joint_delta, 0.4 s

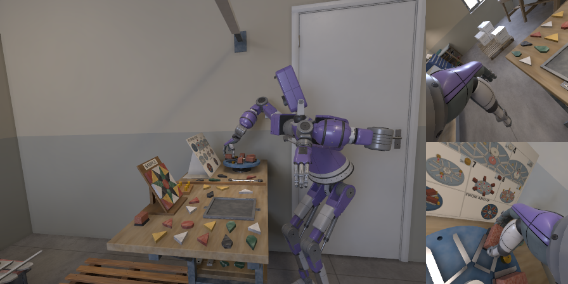R joints 33 123 -30 129 58 -57 112, 374 -476 98, 0 0 -100, 50 -87 0, 53, tips 15 11 125, 23 80 125, 6 80 125, -10 43 56. L joints 132 91 -94 129 59 -95 84, 415 423 158, 0 0 -100, -64 -77 0, 96, tips 15 12 123, 21 -106 124, 4 -106 125, -13 -107 122. Torso joints 397. Base. Camera 1043 1265 480, -30 -94 -15, -95 31 -5

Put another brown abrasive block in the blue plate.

R505502499523492487518485t501522497i499488498m500489498r500500500 B500500500
